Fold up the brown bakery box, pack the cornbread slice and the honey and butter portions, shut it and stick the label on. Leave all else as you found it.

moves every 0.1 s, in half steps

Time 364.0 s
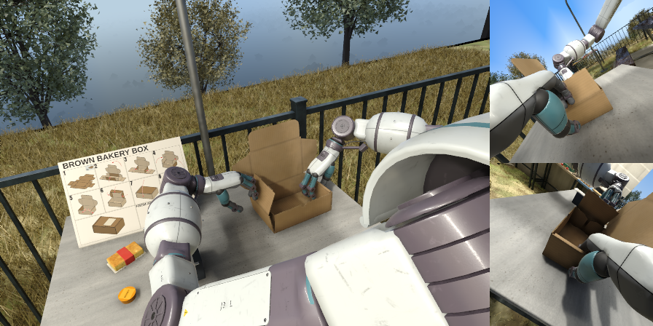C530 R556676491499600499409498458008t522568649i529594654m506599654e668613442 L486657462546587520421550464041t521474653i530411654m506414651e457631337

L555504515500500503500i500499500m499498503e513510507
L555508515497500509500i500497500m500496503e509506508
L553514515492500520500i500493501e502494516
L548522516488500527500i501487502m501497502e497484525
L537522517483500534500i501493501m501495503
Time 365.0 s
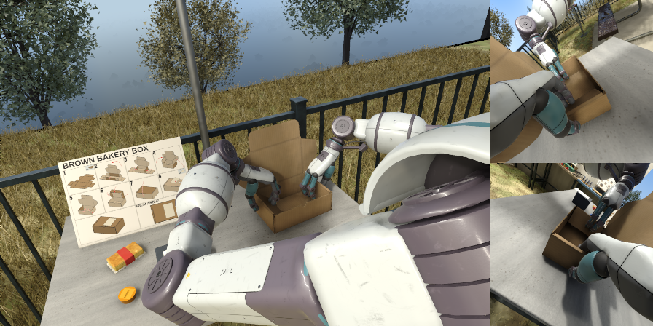C530 R556676491499600499409498458008t522568649i529594654m506599654e668613442 L501664467504600502409505459046t521474653i530409655m506407656e457623349

L494532500482500538500i500502499
L494534500485500536500m500503499
L493524499489500523500i500502499m500502499
Li500501500m500503499
L496502501i500500501m500503499
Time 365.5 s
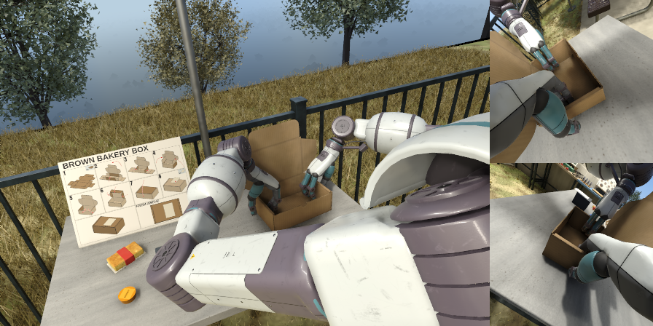C530 R556676491499600499409498458008t522568649i529594654m506599654e668613442 L499670466481598491411479460043t521474653i530411654m506411654e458619356

Li500499502m500503499
Lt500492500i500499501m500499500
Lt499486501i500503500m500503501
Lt499486501i501508501m500509502
Lt500485500i501517496
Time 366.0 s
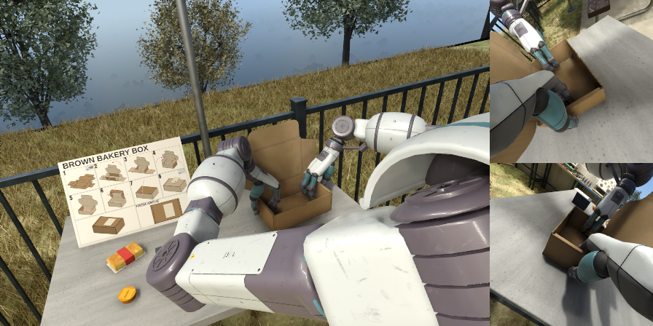C530 R556676491498600499409498458008t522569648i529595654m506599654e668613442 L499669466481598491411479460028t521461654i530413656m506414656e458619356

Lt501489499
Ri500498500 Lt501490499i500511496
R503516500i500497500 Lt502482496i500507498
Lt503476493
Lt502475493m500505498
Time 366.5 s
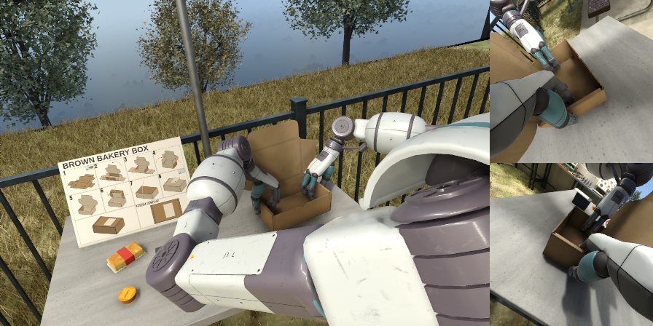C530 R556676491498600499409498458008t522570648i529596654m506599654e668613442 L499669466481598491411480460021t521457655i532417654m505415657e458619356

Lt502474492m500506498
Lt501474492i499507498m500507498
Lt501476492
hold
hold
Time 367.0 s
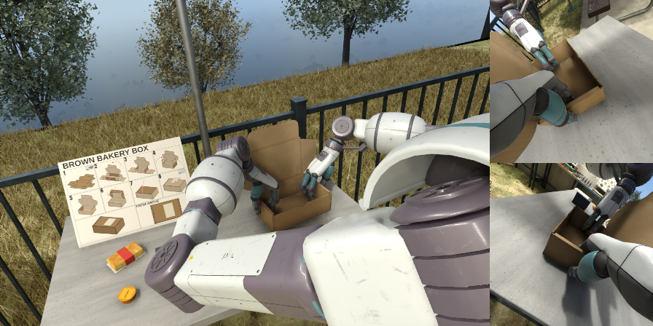C530 R556676491499600499409498458008t522569648i529595654m506599654e668613442 L498669465481598491411479460016t520453654i531417654m505416656e458618356

hold
Lt501499499
Lt502500498
L504506504501500499500t502503499
L499506501504500493500m500503499
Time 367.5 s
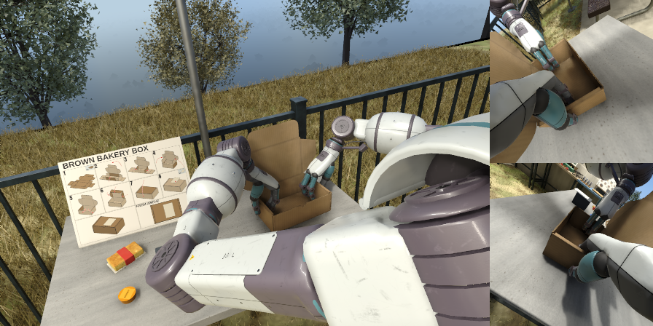C530 R556676491498600499409498458008t522570648i530596654m506599654e668613442 L499670466482598492411480460017t521459654i531422653m505420655e458619356

L496504499506500489500t503490497i500502500
L493506499505500486500t503482495m500503500
L493506499505500486500
L494508497505500486500t502485496
L496508499505500486500t501487496i500504499m500505499
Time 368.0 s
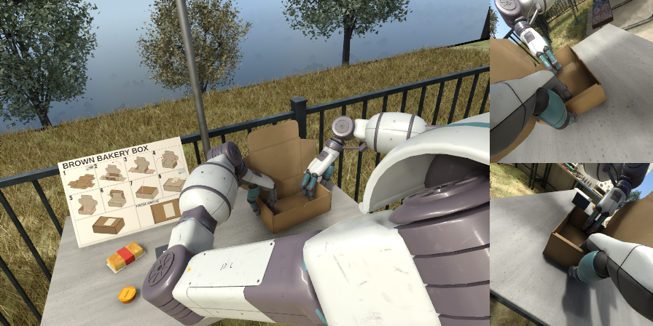C530 R556676491498600499409498458008t522570648i530596654m506599654e668613442 L498670465494600497409493459014t522453653i531419654m505419657e457621351

L496510499505500486500i500505499m500506498
L496510499504500490500
Lt501489497
L499510499500500497500
hold
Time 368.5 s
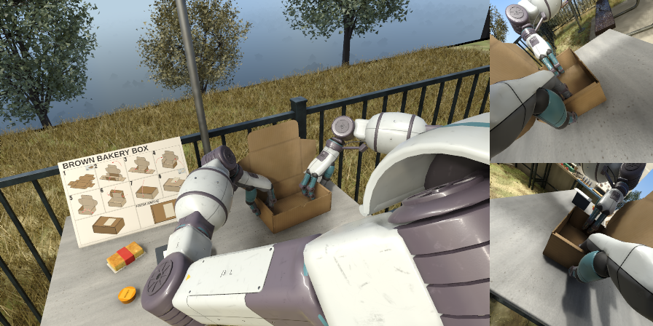C530 R556676491498600499409498458008t522570648i529596654m506599654e668613442 L497670465500600501409501459013t521452653i531419654m505419657e457623348

Rt500503499 L500510500
hold
L500508500499500499500
L497508500501500493500
L496506499504500490500
L494504497507500487500
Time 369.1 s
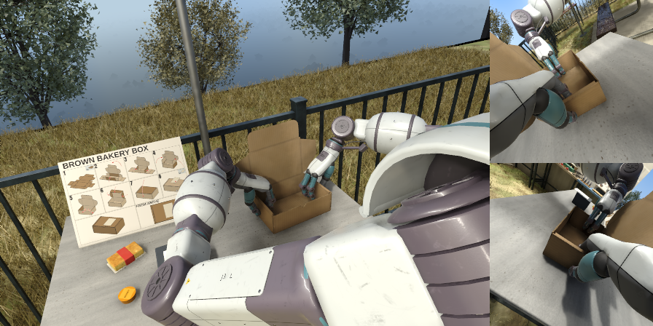C530 R556676491498600499409498458008t522570648i529596654m506599654e668613442 L497670465505600503409506459012t521451652i531419654m505419657e457624347

L494502497505500486500e494506483
L494500497505500486500
L494500500504498487500
hold
L499500501
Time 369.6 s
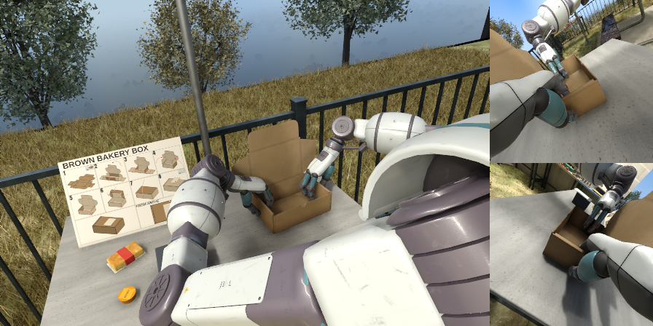C530 R556676491498600499409498458008t522570648i530596654m506599654e668614442 L496670464515599506410516459010t522449652i531419654m505419657e456626343

hold
hold
Lt506475489i499509500m501513496
Lt507472486i499514496m501516493
Li499514496
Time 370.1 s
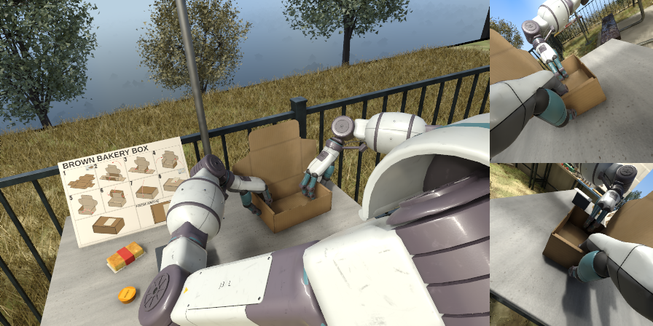C530 R556676491499600499409498458008t522569649i530595654m506599654e668613442 L496670464514599506410516459003t523445650i531421655m505422656e456626343

Rt501504498 Lt506477488
L503502503500500500500
hold
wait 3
R503512500 L504506504497500509500t503486494i500508498m500508497
R503508500 L504512504493500516500
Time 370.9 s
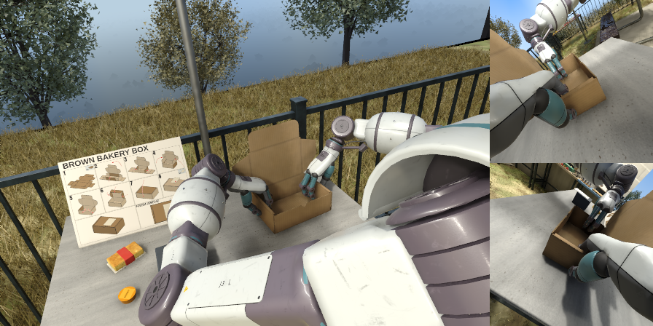C530 R556676491499600499409498458008t522569648i530595654m506599654e668614442 L496670464513599506410514459003t524445650i531422654m505422655e456626344

R503506500 L507514504490500521500
L506516503490500521500i499507498
L504518501t502485493m501507497
L501518501497498506500t500489496
hold
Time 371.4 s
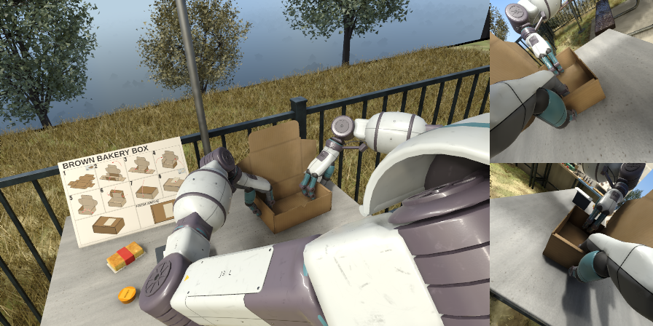C530 R556675491499600500409499458008t522569648i529596654m506599654e668613442 L497671465501600501409501459004t523447650i531422654m505423655e456623347

hold
hold
Rt501493502i500507500m500505501
Rt502492502i500508500
Rt503492503
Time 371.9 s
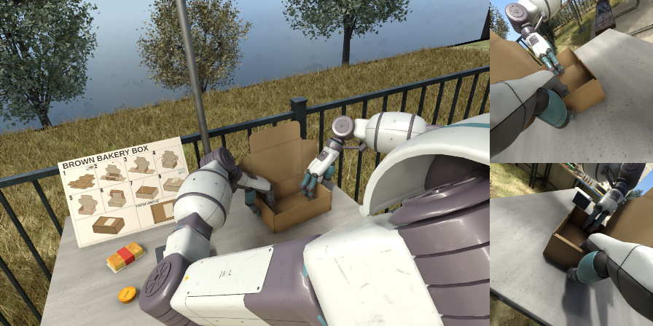C530 R556675491500600500409499458015t523565649i529599654m506602654e668613442 L497671465501600501409501459004t523447651i531423654m506423655e456623347

Rt500491503i499508500m500503501
Rt498490503i499507500m500505501
Ri499504500m500506501
Rt498493501i500498500m500508501
Rt498493501i501495500
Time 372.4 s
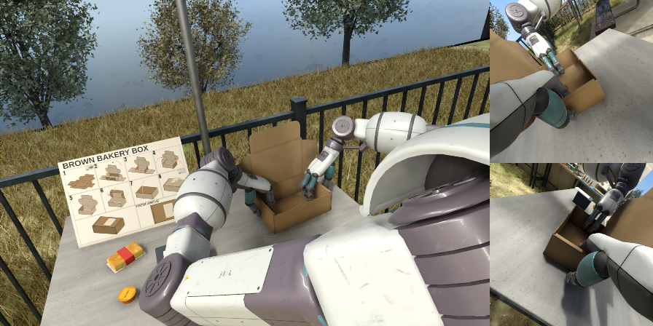C530 R556675491499600500409500458034t522552653i528606654m506605654e668613442 L497671465500600501409501459004t523447651i531423654m506423655e456623347

Rt498493501i501495500
R499508501t498492501m499503501
Rt498492501m499501501
Rt499493501m499498501
R499506501t501484499i501486500m500481500
